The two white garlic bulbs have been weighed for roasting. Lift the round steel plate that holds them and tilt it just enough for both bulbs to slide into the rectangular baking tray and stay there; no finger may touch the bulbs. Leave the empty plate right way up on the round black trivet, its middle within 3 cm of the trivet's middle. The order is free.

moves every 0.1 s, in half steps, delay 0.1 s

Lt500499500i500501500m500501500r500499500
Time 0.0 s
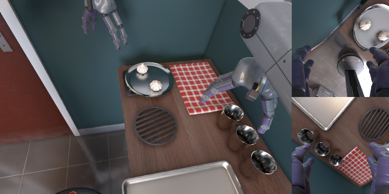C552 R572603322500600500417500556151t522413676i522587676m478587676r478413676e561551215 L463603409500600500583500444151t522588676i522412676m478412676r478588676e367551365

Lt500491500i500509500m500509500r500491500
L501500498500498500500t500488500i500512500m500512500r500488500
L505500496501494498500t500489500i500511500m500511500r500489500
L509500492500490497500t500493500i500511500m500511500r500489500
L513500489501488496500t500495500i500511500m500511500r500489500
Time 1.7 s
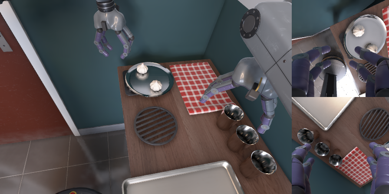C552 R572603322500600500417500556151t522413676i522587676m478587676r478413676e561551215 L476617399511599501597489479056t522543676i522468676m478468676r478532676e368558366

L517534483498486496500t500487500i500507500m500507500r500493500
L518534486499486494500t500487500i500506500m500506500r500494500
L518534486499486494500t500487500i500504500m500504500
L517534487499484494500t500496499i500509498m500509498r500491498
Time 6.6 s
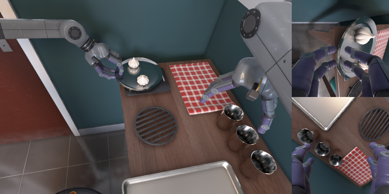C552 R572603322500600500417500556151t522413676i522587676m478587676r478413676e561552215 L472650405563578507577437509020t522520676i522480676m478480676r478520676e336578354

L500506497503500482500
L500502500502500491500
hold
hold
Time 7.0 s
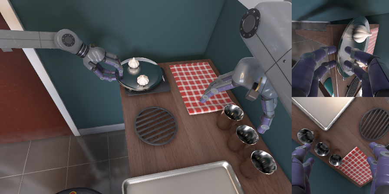C552 R572603322500600500417500556151t522413676i522587676m478587676r478413676e561552215 L473651404571570508569428508020t522520676i522480676m478480676r478520676e334580353

hold
L498502499t500496500i500505500m500504500r500496500
L500502497t500495500m500505500r500495500
L500502497500500497500t500495500i500506500m500505500
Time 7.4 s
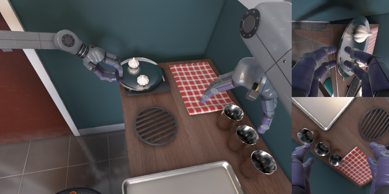C552 R572603322500600500417500556151t522413676i522587676m478587676r478413676e561552215 L473651404571570508569428508014t522517676i522484676m478483676r478517676e334580352

Lt500495500i500506500m500505500r500495500
Lt500495500i500506500m500505500r500495500
L500502500t500495500i500506500m500505500r500495500
L500502500501500498500t500495500i500501500m500505500r500495500
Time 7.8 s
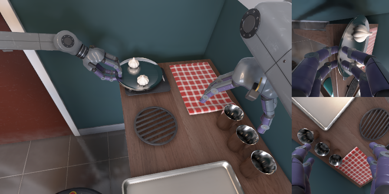C552 R572603322500600500417500556151t522413676i522587676m478587676r478413676e561552215 L473652404572569508568427508002t522511676i522490677m478489676r478511676e333580352

L500498500501500496500t501500500i500500499m500506500r500495500
L498498499501500488500t500495498i500509496m500508497r500493497
L498498499501500481500t500484492i500527487m500524487r500478488
L498500499502500477500t500474485i500539476m500537475r500464477
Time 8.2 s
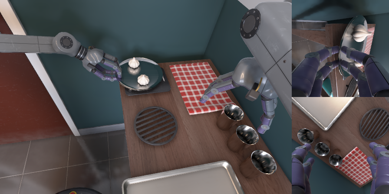C552 R572603322500600500417500556151t522413676i522587676m478587676r478413676e561552215 L473651404577563509562422507000t522509676i522492676m478491676r478509676e331583350

L497502500503500472500t500471482i500542472m500541471r500460472
L497502498503500472500i500541473m500540473r500461473
L498498499503500472500t500472483m500539474
L500490500505500474500r500461474
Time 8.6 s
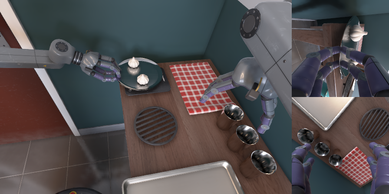C552 R572603322500600500417500556151t522413676i522587676m478587676r478413676e561552215 L473651404588546509546411505000t522508675i522493675m478493675r478508675e327592344

L497486500503498475500i500540474
L497476500503498482500
L500470500503500490500
L500464500
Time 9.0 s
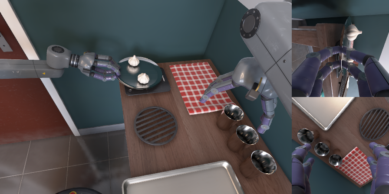C552 R572603322500600500417500556151t522413676i522587676m478587676r478413676e561552215 L472646404593535510535406503000t522509676i522493675m478493674r478509675e325597339

L501468498500500497500
L501474498i500539475m500537475r500460472
L501482498500500497500
L500486500501500496500
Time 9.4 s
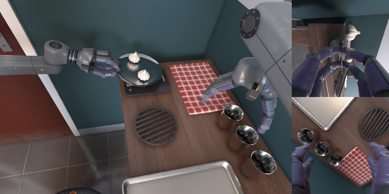C552 R572603322500600500417500556151t522413676i522587676m478587676r478413676e561552215 L472641404593535510535406504000t522509676i522493674m478493674r478509675e324594340

hold
hold
hold
L501498498500500497500
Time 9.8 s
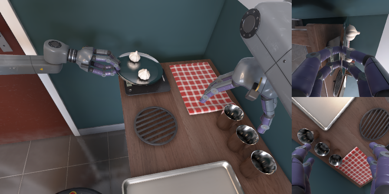C552 R572603322500600500417500556151t522413676i522587676m478587676r478413676e561552215 L472640404593534510534406503000t522509676i522493674m478493674r478509675e324595340

L501500496501500496500
L500504490500504493500t500470482i500538476m500537477r500459472e501508496
L500508483502506491500e500512493
L505504474500508493500e500516490
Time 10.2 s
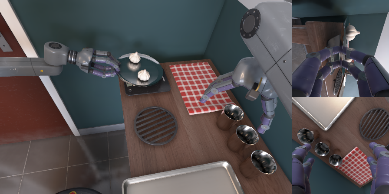C552 R572603322500600500417500556151t522413676i522587676m478587676r478413676e561551215 L473641402595531508531405502000t522509676i522493674m478493674r478509676e323596339

L507500460499514494500e500512493
L510494453501518496500e501504498
L512494447501520498500e502500501
L514494441501520498500e503500502
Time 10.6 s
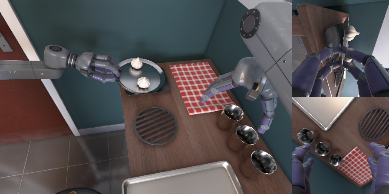C552 R572603322500600500417500556151t522413676i522587676m478587676r478413676e561551215 L475641392595530497530404499000t522509676i522493674m478493674r478509676e324596339

L513496438500522497500e505502504
L515498436500524497500e509506504
L517496440500524497500e512506507
L518500439498522499500e515508506
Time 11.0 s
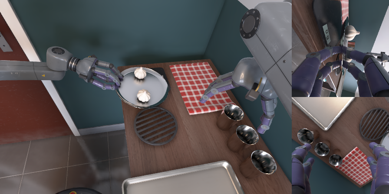C552 R572603322500600500417500556151t522413676i522587676m478587676r478413676e561551215 L478640377594529480528404494000t522509676i522493674m478493674r478509676e325596340

L519500437500522500500t500470481i500537477m500536477r500459471e517510507
L520498435501524498500e518510509
L519498437500524497500e521512508
L522498437498522499500e524514508
